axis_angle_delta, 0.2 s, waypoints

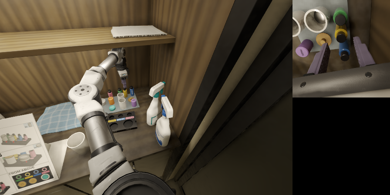R 909 44 206, 1 0 -100, 97 24 1, 46. Base. Camera 253 -13 649, 74 -12 -67, -16 -99 0

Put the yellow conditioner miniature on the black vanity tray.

position: 0.0 0.0 -0.2; rotation: 0.07 -0.78 -0.63 0.1
base: -0.1 0.0 0.0
